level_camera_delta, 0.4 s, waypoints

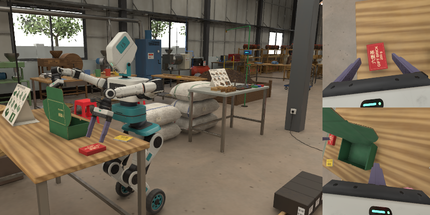R -753 385 1921, 15 87 -46, -74 41 54, 0. L -368 480 1431, -29 91 -30, -73 0 69, 119. Base. Camera 556, 0 21 98, 100 0 0

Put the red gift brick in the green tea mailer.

R500500500 L493559493500499500500 B500500500
